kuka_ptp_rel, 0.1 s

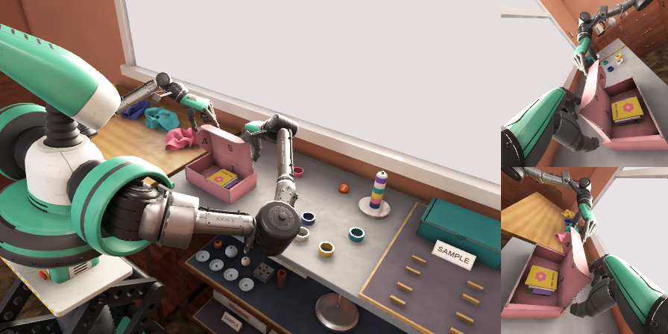R joints 74 48 -54 92 102 -59 -36, 581 -104 964, 12 28 -95, 36 88 31, 43, tips 15 6 126, 15 85 126, 6 44 73, -10 40 64, -21 39 58. L joints 67 38 -40 86 96 -70 -41, 589 96 966, 10 -30 -95, -29 90 -32, 47, tips 15 -5 125, 15 -90 126, 6 -44 73, -10 -40 65, -21 -39 59. Torso joints 202. Base. Camera -230 -737 1590, 65 51 -56, 62 -79 0

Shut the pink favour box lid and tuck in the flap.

R: PTP_REL {A1 -0.51, A2 0.41, A3 0.09, A4 0.88, A5 -0.50, A6 1.30, A7 1.04}
R: GRIP(25.3)
R: SET_thumb({thumb_x -0.1, thumb_y 4.4, thumb_z -0.6})
R: SET_index({index_x 0.3, index_y -4.3, index_z -0.6})
R: SET_middle({middle_x 0.0, middle_y 0.1, middle_z -1.7})
R: SET_ring({ring_x 0.0, ring_y 0.0, ring_z -1.5})
R: SET_little({little_x 0.8, little_y 0.6, little_z -1.9})
L: PTP_REL {A1 -0.62, A2 0.28, A3 0.18, A4 0.88, A5 -0.42, A6 1.15, A7 0.81}
L: GRIP(44.7)
